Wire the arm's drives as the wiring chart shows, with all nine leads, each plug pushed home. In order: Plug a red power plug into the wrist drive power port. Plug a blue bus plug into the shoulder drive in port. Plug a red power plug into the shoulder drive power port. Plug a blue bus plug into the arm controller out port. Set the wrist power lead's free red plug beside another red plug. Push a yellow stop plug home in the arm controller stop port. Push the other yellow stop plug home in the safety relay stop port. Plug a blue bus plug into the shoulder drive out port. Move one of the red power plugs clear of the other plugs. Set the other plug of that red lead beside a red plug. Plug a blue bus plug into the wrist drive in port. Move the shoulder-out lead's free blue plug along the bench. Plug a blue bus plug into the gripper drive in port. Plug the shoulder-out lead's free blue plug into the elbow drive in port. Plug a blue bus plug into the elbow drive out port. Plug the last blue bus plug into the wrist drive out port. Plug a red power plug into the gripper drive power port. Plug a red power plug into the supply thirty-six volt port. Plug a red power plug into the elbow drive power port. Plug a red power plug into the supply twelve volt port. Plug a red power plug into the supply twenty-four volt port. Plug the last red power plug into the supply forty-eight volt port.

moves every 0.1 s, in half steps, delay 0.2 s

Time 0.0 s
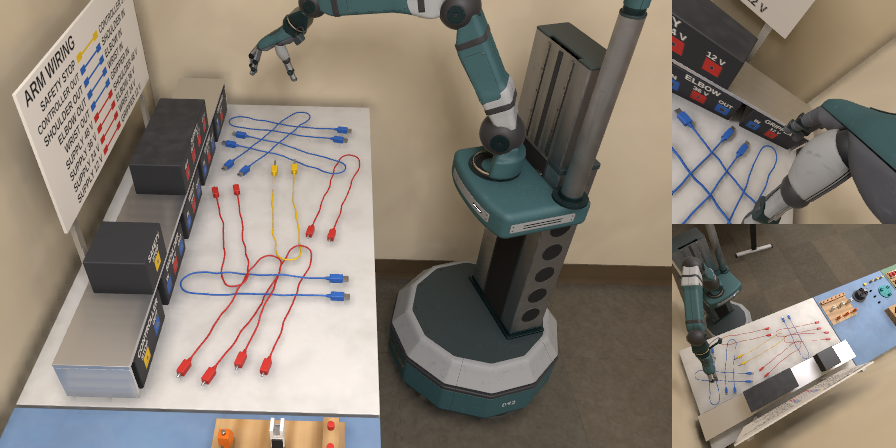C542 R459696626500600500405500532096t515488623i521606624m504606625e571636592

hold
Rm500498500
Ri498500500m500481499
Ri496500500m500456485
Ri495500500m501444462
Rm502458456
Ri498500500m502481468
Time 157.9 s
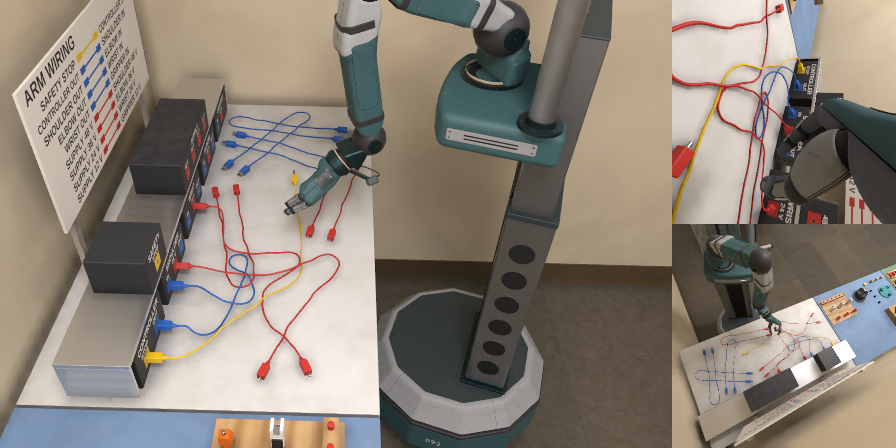C542 R477725523444576533447497415018t515524624i515570625m506544574e514596529

R483514613477552480500
R484514616476554482500
R485514614478554483500
R485514610478552486500
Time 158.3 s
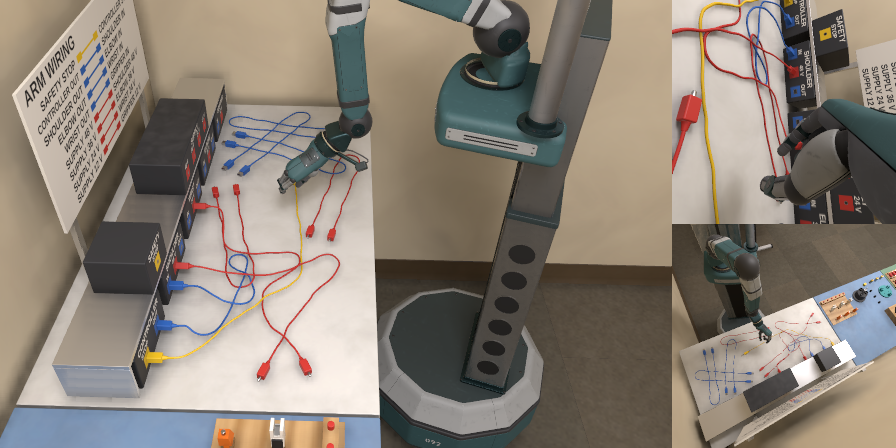C542 R474729546469588535419495441018t515524624i515570625m506544574e511594545

R487514604480548487500
R490512589483542489500
R492508571486532493500
R497504541493518496500
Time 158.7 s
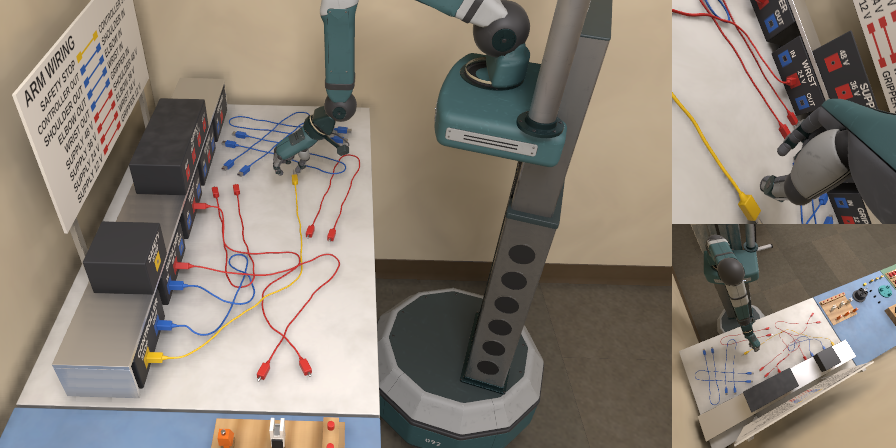C542 R472732567491596528403498475018t515524624i515570625m506544574e511593561

hold
hold
hold
R507522507502502501500
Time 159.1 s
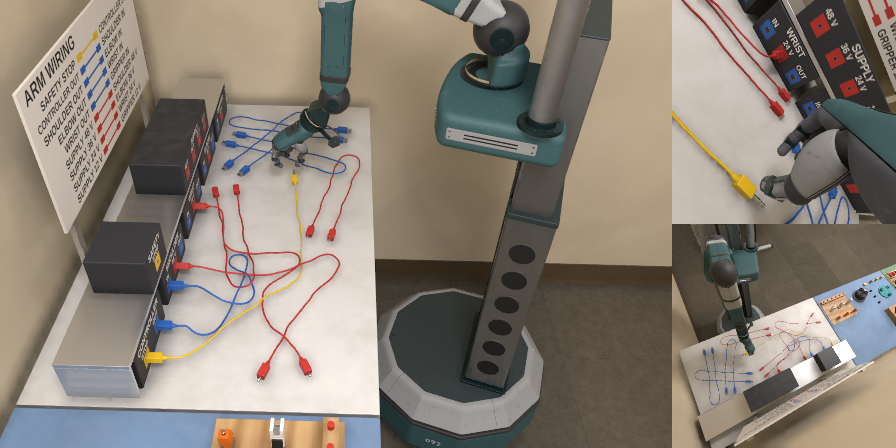C542 R471733574497597524401500487018t515524624i515570625m506544574e512594567

R516544513
R516554513502502501500
R513552509
R507544504500502500500
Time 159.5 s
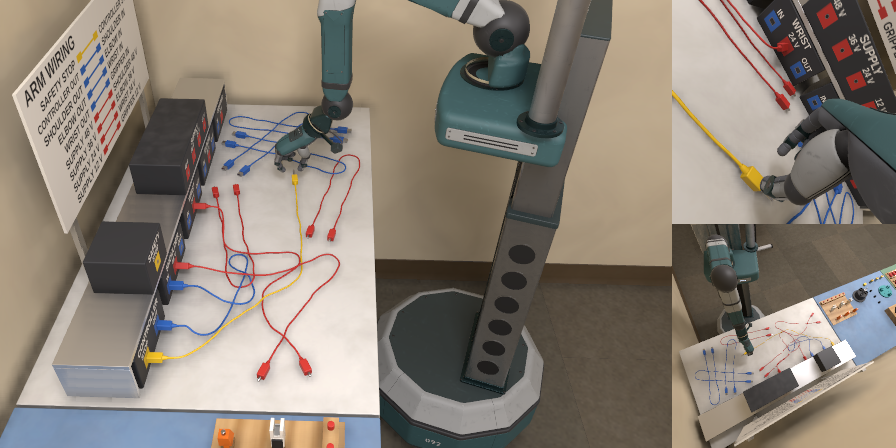C542 R473739576497597524401500488018t515524624i515570625m506544574e510598569

R503532502
R500516500
R500506500
hold
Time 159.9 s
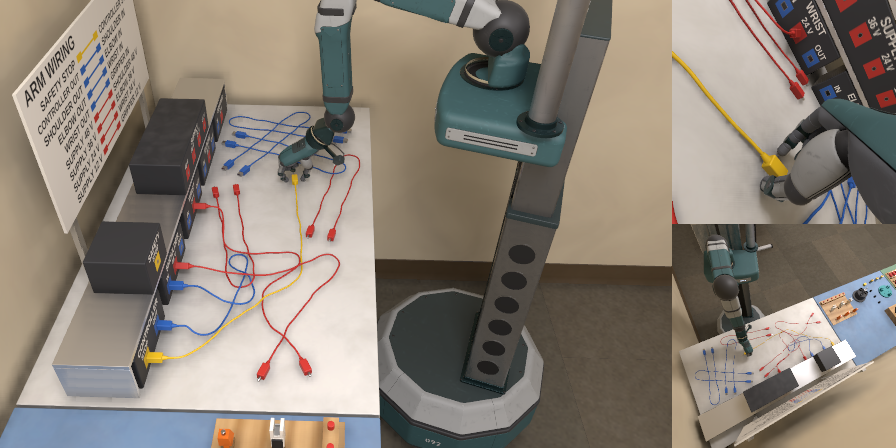C542 R475748577497597524401500489018t515524624i515570625m506544574e507607570

hold
Rt500505500i500496500
hold
Rt500505500i500496500
Rt500505500i500496500
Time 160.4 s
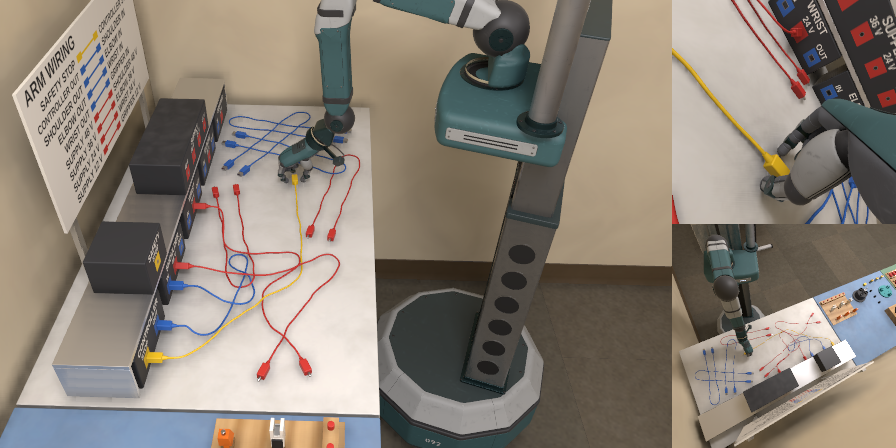C542 R474748577497597524401500489017t515525624i515569625m506544574e506608570

Rt500504500i500496500
Rt500504500i500496500
Rt500504500i500496500
Rt500505500i500496500
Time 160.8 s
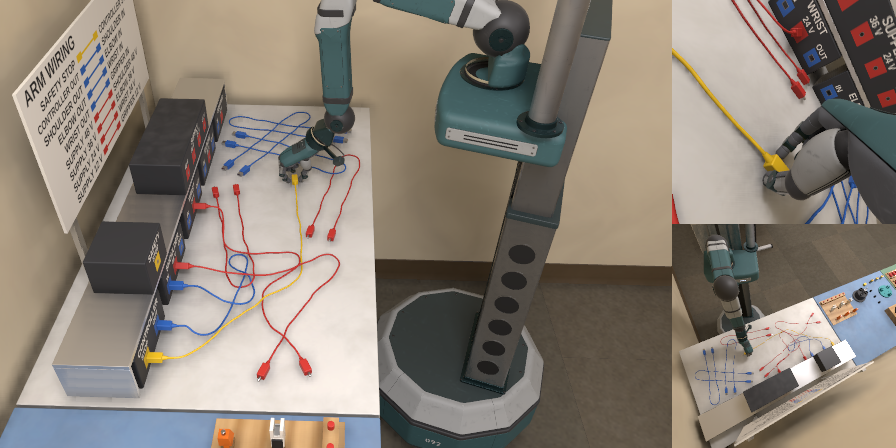C542 R475748577497597524401500489008t515531624i515564625m506544574e506608570

Rt500501500i500499500
R500500500t501504499i501496499m500500499
Rm500500497
Rt501506499i501495499
R500500500502496501500m500500497
R502502497515482503500m500500497
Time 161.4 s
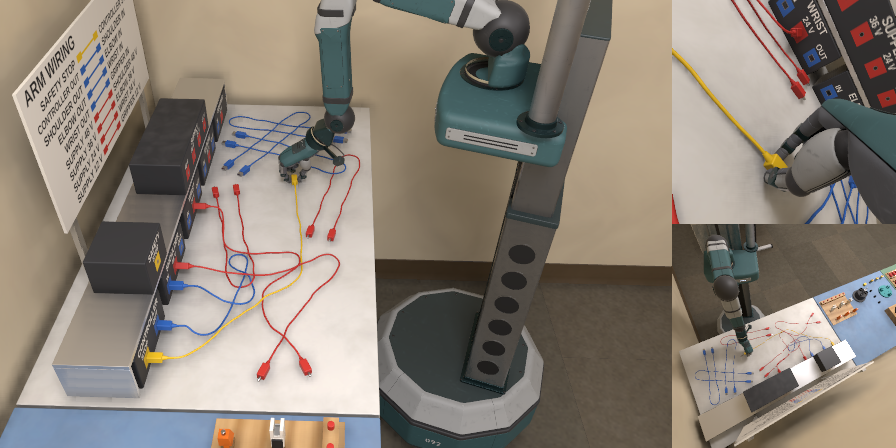C542 R474748577497597524401500489004t515533625i516561626m506544573e506608570

R503506495527468506500m500500497
R506506494533462507500
R506508494536462511500
R506508494536464514500
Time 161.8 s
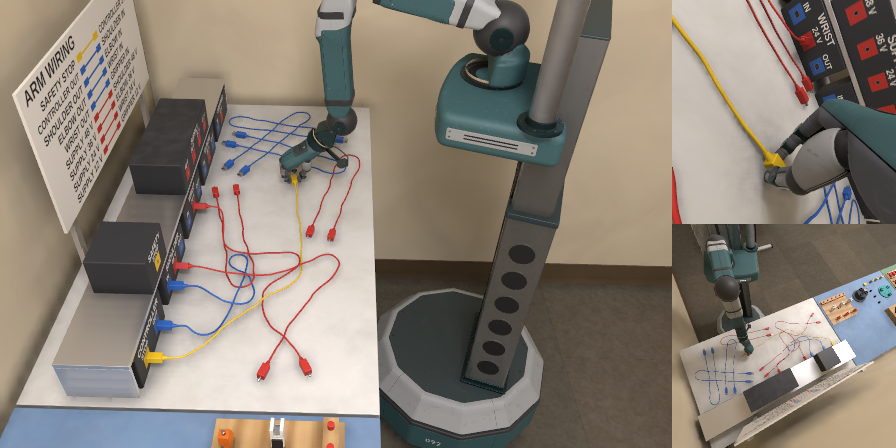C542 R475748577491594533403499477003t515534625i516561626m507544569e506609570

R506510494537466517500
R507510497539468521500
R507510497538472522500
R504508498523484515500
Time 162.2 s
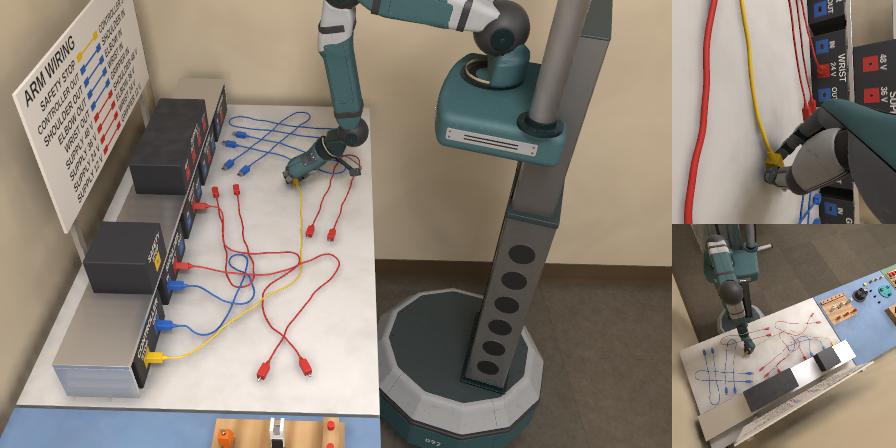C542 R475748576471581552412499452003t515534625i516561626m507544569e504616567

R503504499508494505500
hold
hold
Rt501507497i501491497
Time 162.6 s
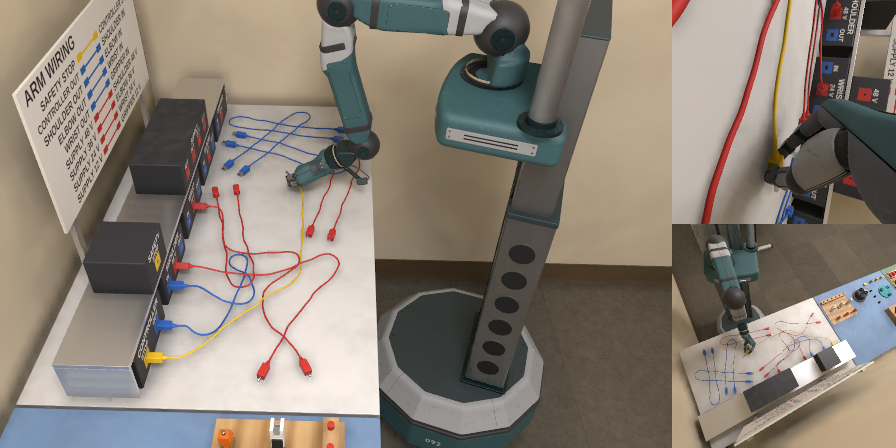C542 R475749576456567560419500441003t515534625i516561626m507544569e503624566

R500498500t502518494i503481493
R500480500t504529487i506470486m500500498
R500458500t504535483i507466482m500500497
R500448500i507466482m500500497
R500452500t503528488i505471487m500500497
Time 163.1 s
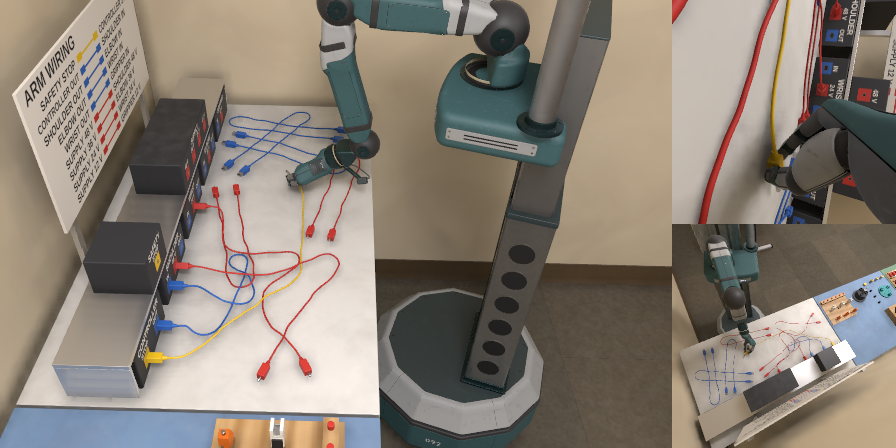C542 R475747576456567560419500441002t515535624i516560625m507544568e503622566

R499470502t502521492i504478491m500500497
Rt502516495i503483494
Rt502516494m500501498
hold
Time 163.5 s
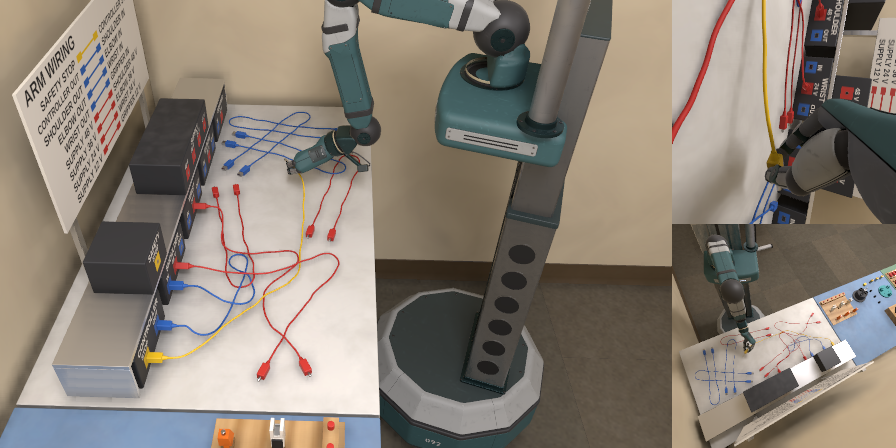C542 R475738576456567560419500441002t515535624i517560626m507544564e504613566

hold
hold
hold
hold
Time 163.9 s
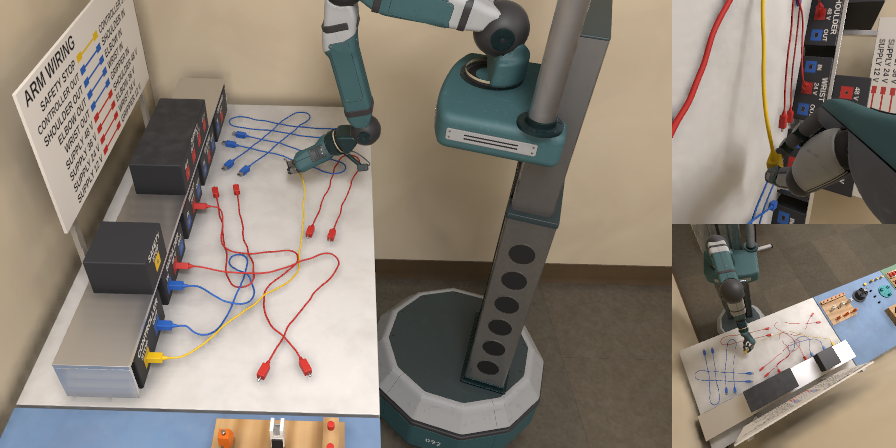C542 R475738576456567560419500441003t514535624i517560626m507545562e504613566

Rt503517494
hold
R498496489501496498500
R488486463502488497500
R478476438504480493500
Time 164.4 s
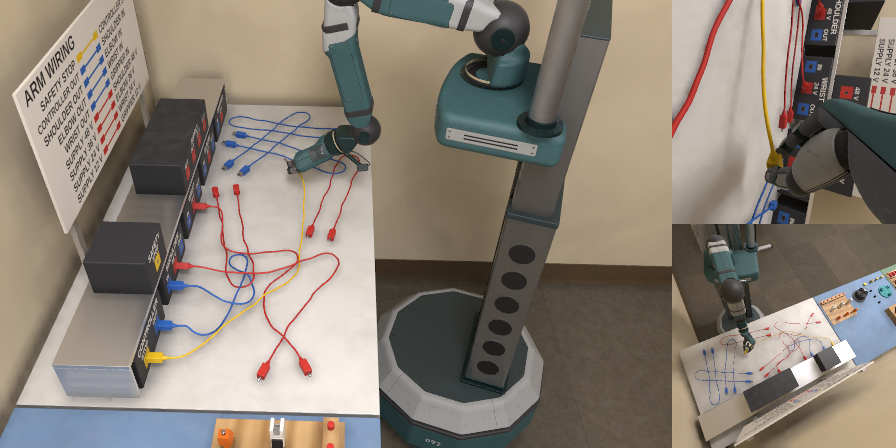C542 R475738576456567560420500441003t515535624i517560626m507545562e504613566

R473472418505474492500
R469468408507470493500t504517494
R468466403507470493500t504518494i501482493
R468466403505472492500t504519493i501481492
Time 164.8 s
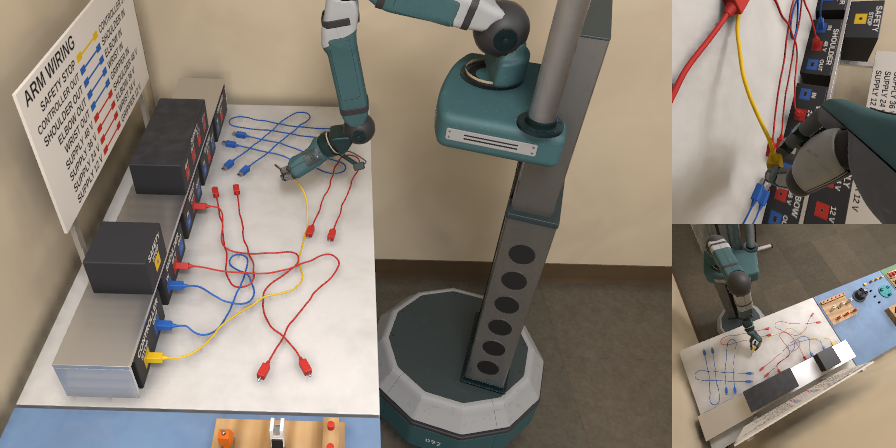C542 R470733562450567555430506429003t515535624i518560626m507545562e505606557

R468468400507472490500t504520493i502480492
R468466400508472491500t504524491i504477490
R468466400509472494500t504527488i505474488
R468466400507474493500t504530486i504470485
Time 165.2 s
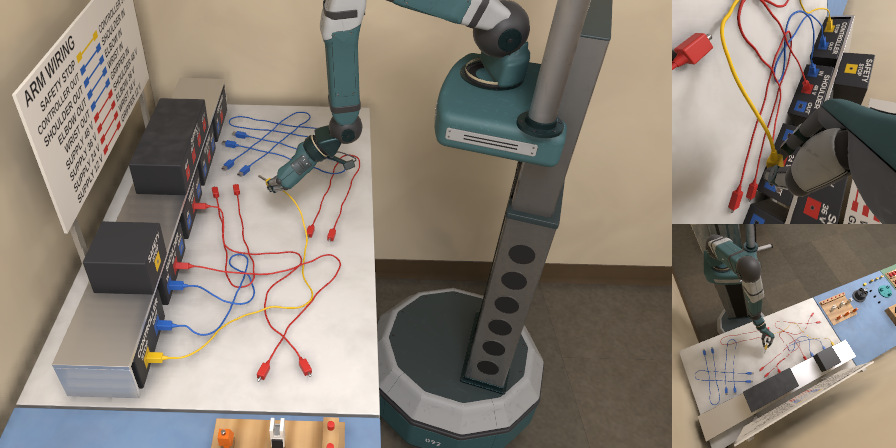C542 R463726541443567548447514417003t516535624i516560625m507545562e510597544

R469468401507476493500t507533484i500467481
R469466401509476494500t509534483i505466481
R468466400509476494500i506467482
R468466400509476494500
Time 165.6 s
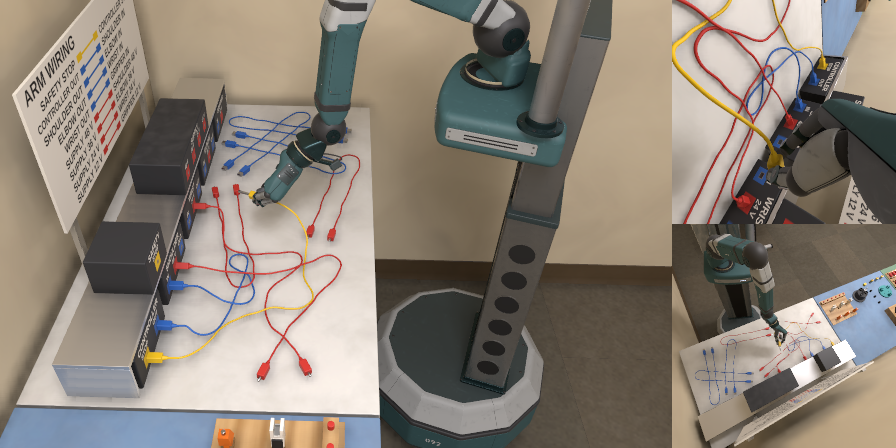C542 R457719521438567541464522409002t514535624i516559625m507545562e516589533

R468466400508478495500
R469466401508478495500
R469466401509480494500
R469466401509480494500
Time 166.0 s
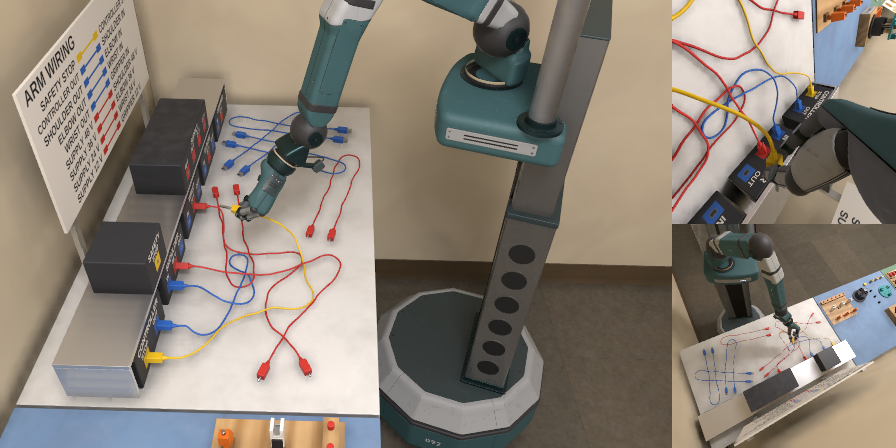C542 R449712500434567534481530406002t517535624i516559625m507545562e521586525

R469468401508480495500
R471470405508482495500
R473470413508484495500
R477472423507484497500
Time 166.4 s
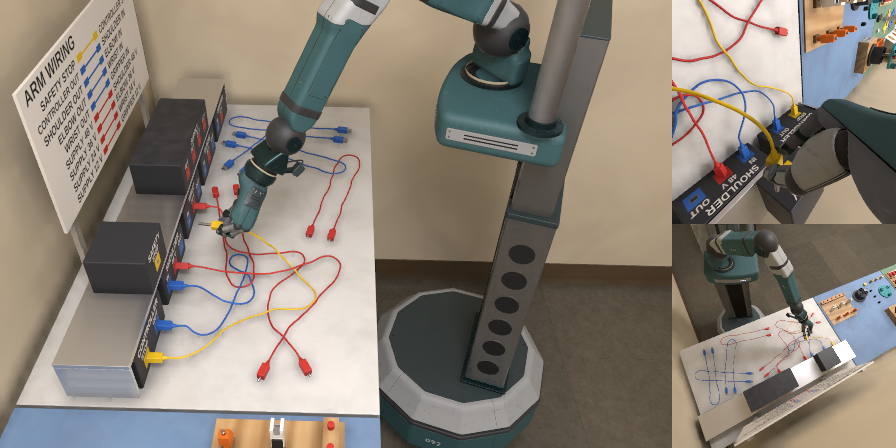C542 R442705479432567529496537407002t517535624i516559625m507545562e524587518

R483480439506488499500
R488486456503492499500t503534483
R494492477
Rt503533484i506468483
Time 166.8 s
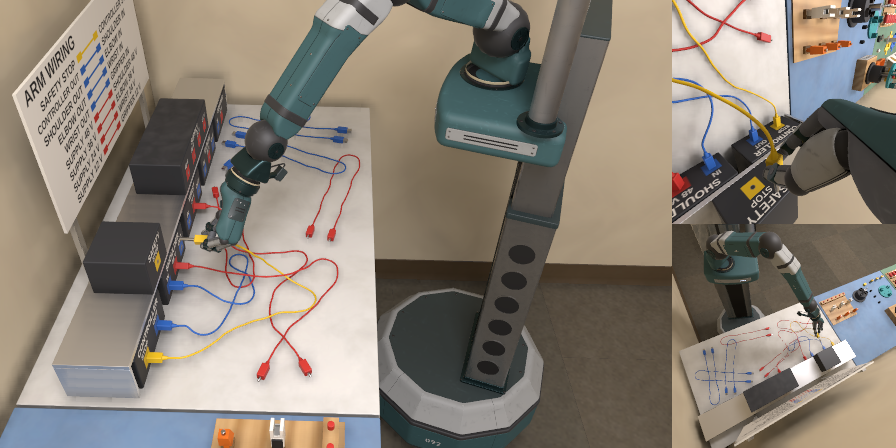C542 R438700464431567526506541409002t518535624i516559625m507545562e524591513

Rt502526489i505474488
R502500501t501519493i503481493m500501499
Rt501516494i503484494
hold
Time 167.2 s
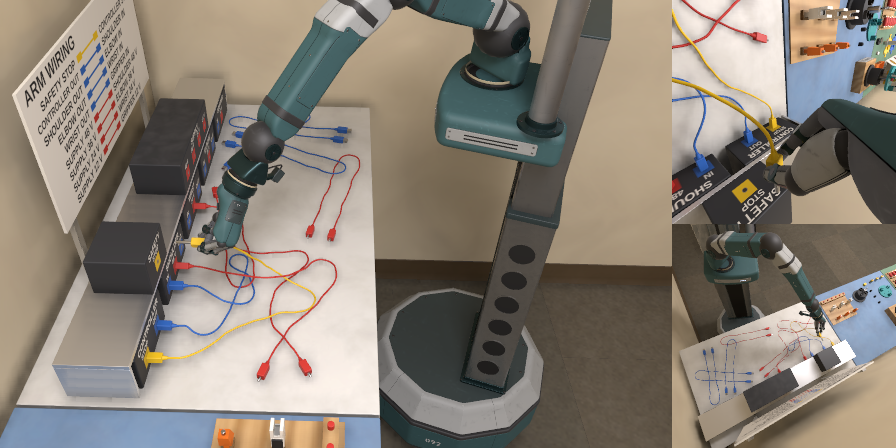C542 R437699463431567525507541409002t517535624i516559625m507545562e524592512

Rm500499501
hold
hold
hold
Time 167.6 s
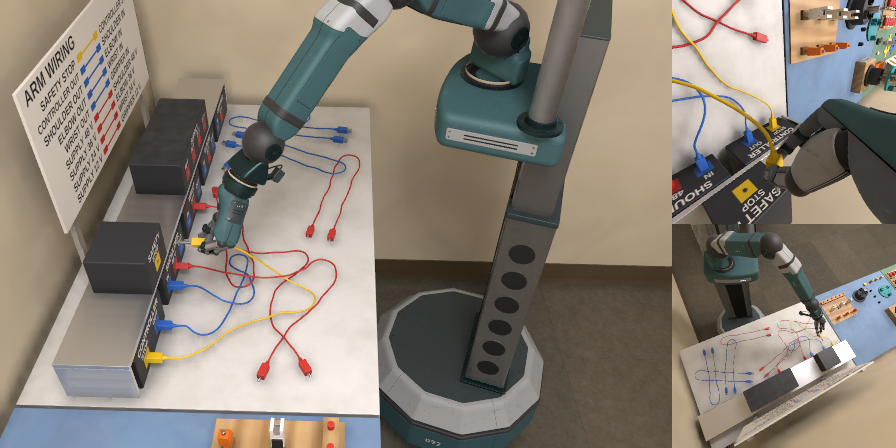C542 R437699463431567525507541409003t517535624i517560626m507545562e524592512

hold
R491522506504498498500
R481544511508496495500
R475556512510496495500t500519494i502481493
R475554512508496495500t500517495i502483494
R475552512508498495500
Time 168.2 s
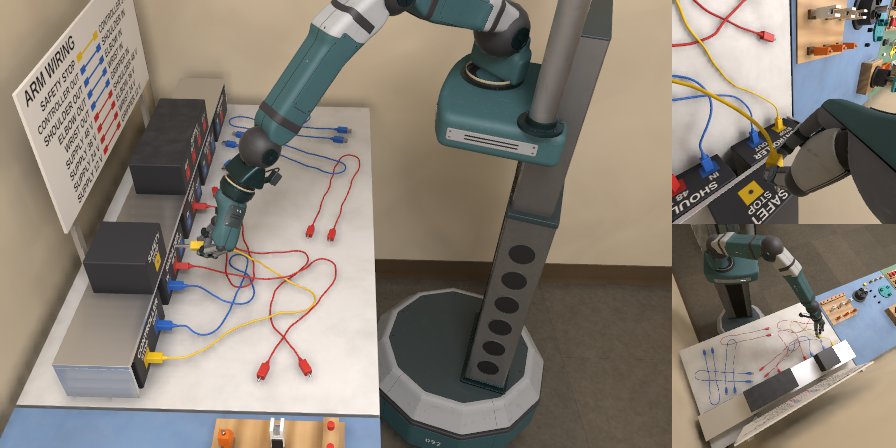C542 R436704464431568526509544411003t517535624i517560626m507545562e522596511

R472546513507498497500t502521493i504480492
R468530508504498498500t502519493i503481492
R472512503503500499500t502522491i503478490
R483500501t502516494i502483493
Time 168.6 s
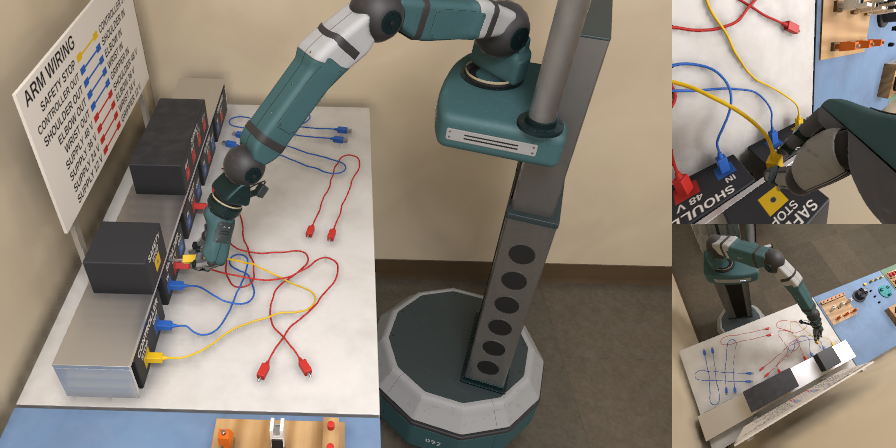C542 R430715466433568529512549414003t516535625i517560626m507545562e517608511

Rt502517494
Ri503484494
hold
hold
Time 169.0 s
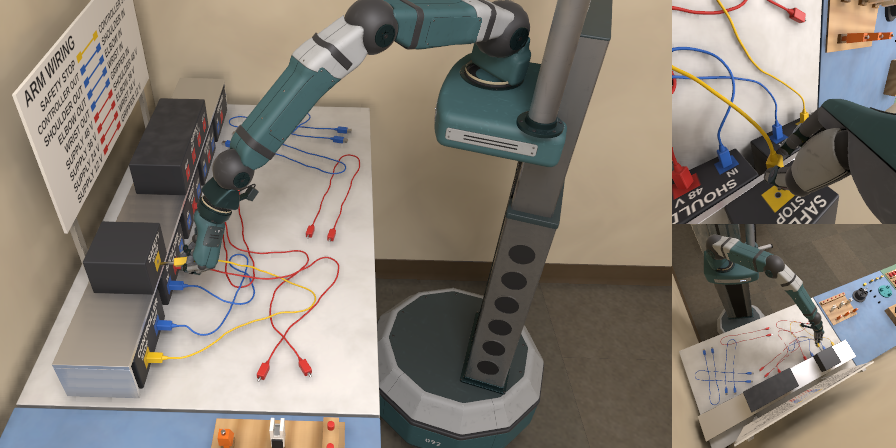C542 R426716467433568530512550414003t515534625i517559625m507545562e516612511

hold
R502500501492506505500
R504500501487512508500
R502500501485512509500
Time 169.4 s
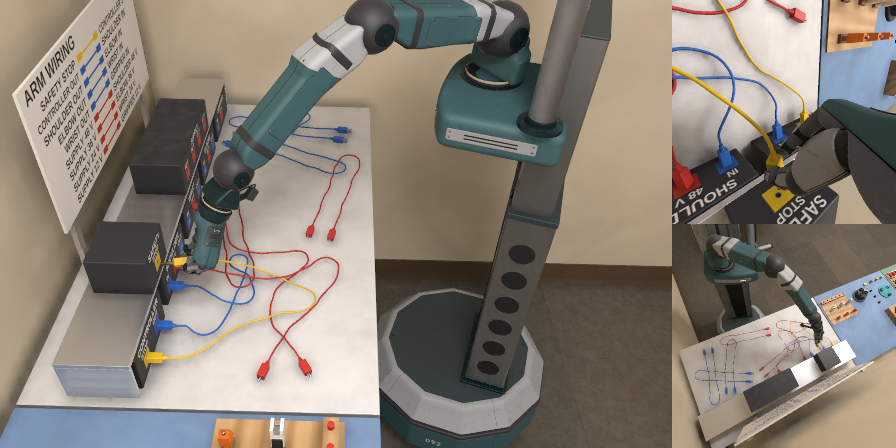C542 R426716467433568530512550414003t515534625i517559625m507545562e516612511

R500502500486510507500
R500502500491506506500
R500500500496502502500
hold
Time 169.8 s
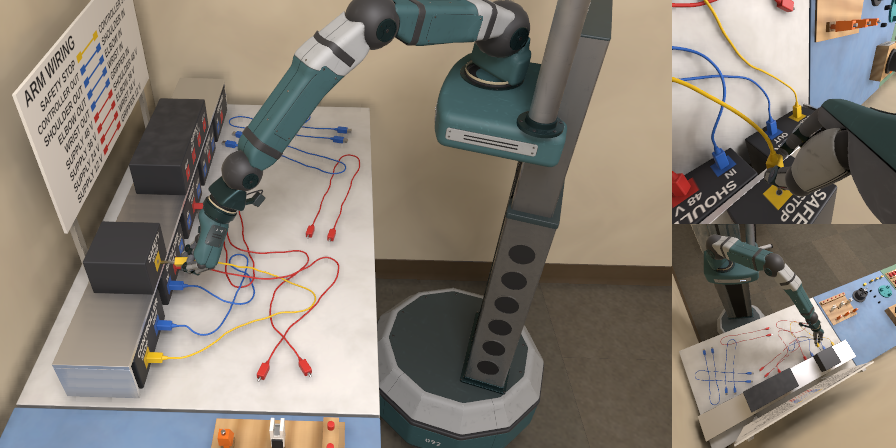C542 R426717467432567529502541409003t515534625i517559625m507545562e516610512

hold
R499500502
R496500502
R493500503
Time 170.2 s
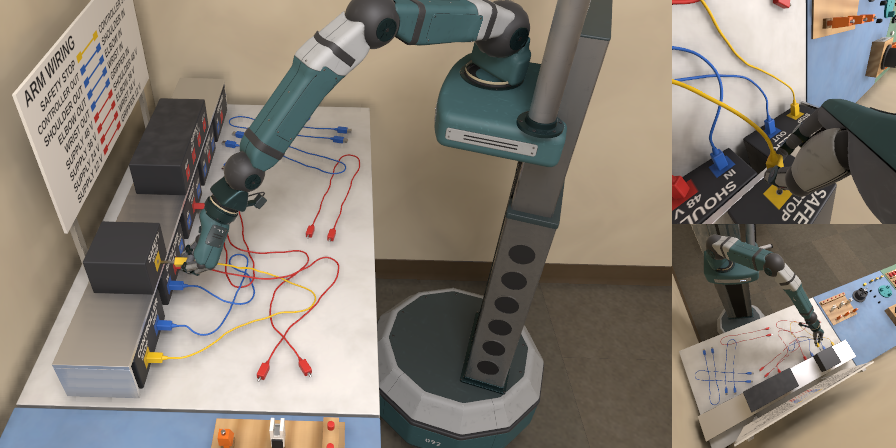C542 R426717467431567528501540408003t515534625i517559625m507545562e516610512

R494500501500500500500
R494500501
R493500500
R493500500
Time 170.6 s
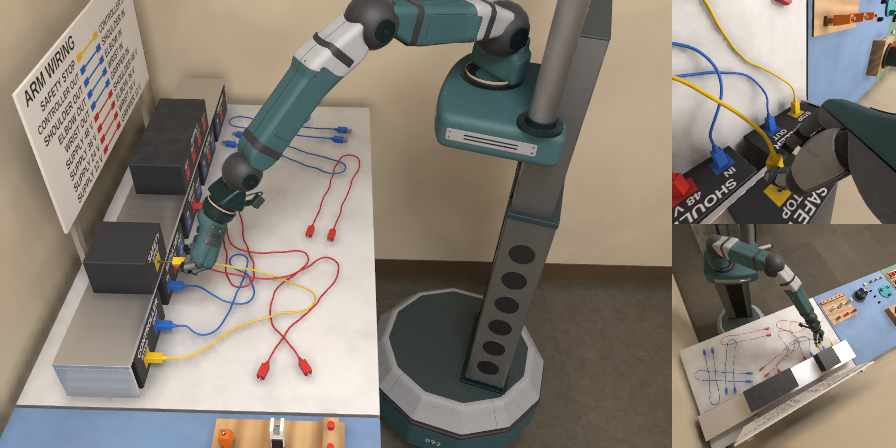C542 R425717467431567529501540408003t515534625i517559625m507545562e516611512

R494498501
R496498499500500500500
R496500499
R497500501t504518494
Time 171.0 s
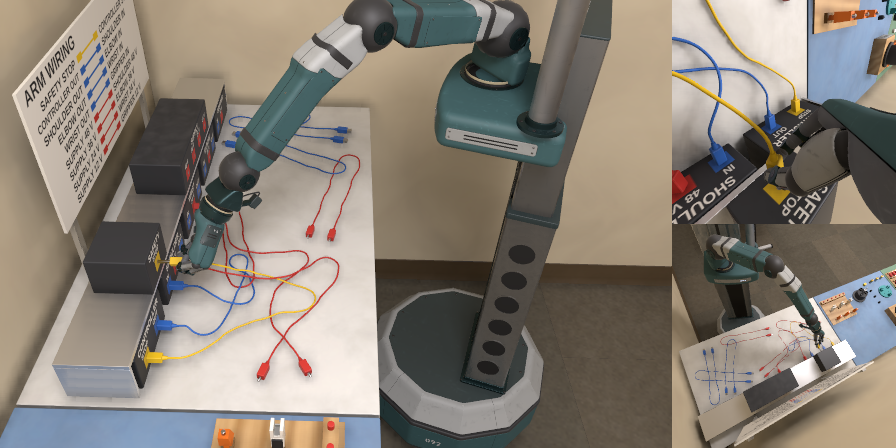C542 R423717467431567529501540408003t515534625i516559625m507545562e515612512

hold
hold
hold
R496500499
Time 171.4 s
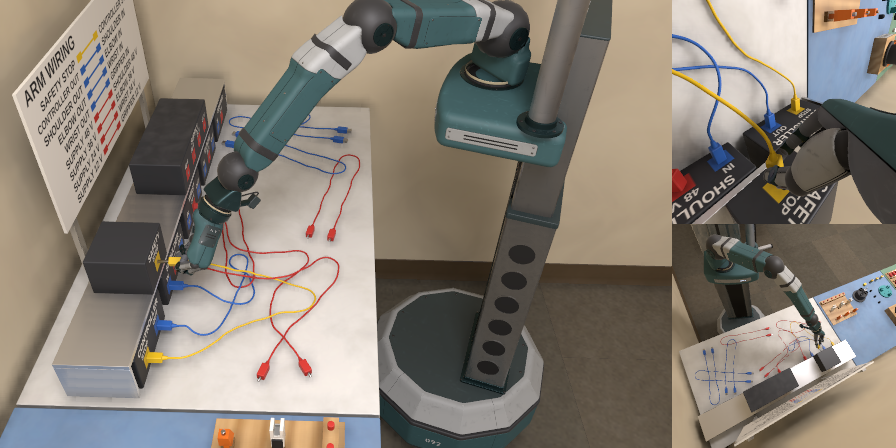C542 R423717467431567529501540409003t516534625i516559625m507545562e515612512

R490500501
R487498501
R487498501500500500500
R486498503t502521492i503481492
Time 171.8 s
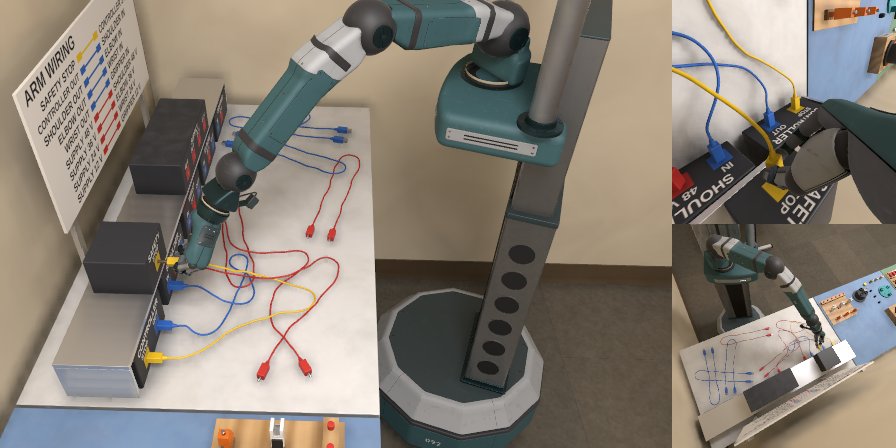C542 R422717467431567529501541409003t517534625i517559625m507545562e515613512

R485500505t501525490i503477490
R489500505t502528488i503474488
Rt503531486i503471486
R494500501500500500500t503533484i502467482
